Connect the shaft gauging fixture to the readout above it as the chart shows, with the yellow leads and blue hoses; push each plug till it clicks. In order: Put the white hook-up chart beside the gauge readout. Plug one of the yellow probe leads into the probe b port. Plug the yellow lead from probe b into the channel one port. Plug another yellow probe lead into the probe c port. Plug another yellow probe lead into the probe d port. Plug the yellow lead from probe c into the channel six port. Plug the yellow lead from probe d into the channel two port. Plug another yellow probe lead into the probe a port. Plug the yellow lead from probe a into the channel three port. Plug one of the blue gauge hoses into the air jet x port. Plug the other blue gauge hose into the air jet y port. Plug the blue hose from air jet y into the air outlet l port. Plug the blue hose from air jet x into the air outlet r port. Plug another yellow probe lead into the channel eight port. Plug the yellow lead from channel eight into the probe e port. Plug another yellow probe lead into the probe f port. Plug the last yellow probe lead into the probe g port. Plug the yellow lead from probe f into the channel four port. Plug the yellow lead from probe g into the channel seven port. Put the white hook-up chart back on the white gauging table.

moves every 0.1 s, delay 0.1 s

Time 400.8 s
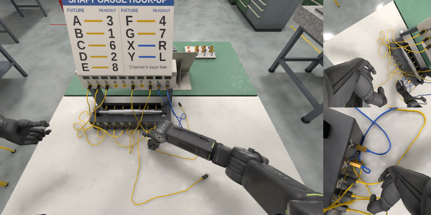C552 R481668335422552534547585478023t514515591i514564592m506537563r492534554l482533548e563609282 L415604315588544520547412489023t514485591i514436592m506463562r492466555l482467550e369545232 E500553

R539438482503501509500l500500501e552503471 L576507509505511516500
R544439483503501512500r500500501l501500501 L576508508506510516500
R547440484503501515500 L576510508506510515500
R549442485503501516500 L575512508507509515500
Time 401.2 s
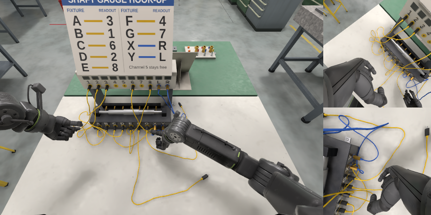C552 R494649329417543537538590480023t514515590i514564592m506537563r492534555l482533549e580609273 L438608317580558512559423478023t514485591i514436592m506463562r492466555l482467550e370550249 E500553

R551444486503501517500l500500501e556485465 L575513508507509514500
R554447486503501516500e555481462 L574515508508509514500
R556449487504501516500e556473461 L574516507508509514500e546523586
R559451487504501516500 L574518506508509514500e556513587
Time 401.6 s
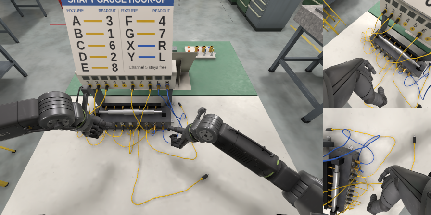C552 R510631325412527539521596482023t514515590i514564592m506537563r492534555l482533550e597604262 L461613320572569509568434466023t514485591i514436592m506463562r492466555l482467550e379558275 E500553

R561453487504501516500 L573520506508509514500e568500586
R563456487503501515500 L570522506509509514500e577490580
R565458488503500514500 L565523505509509513500e581484569
R566461489503500512500 L556522504508508512500e579478556
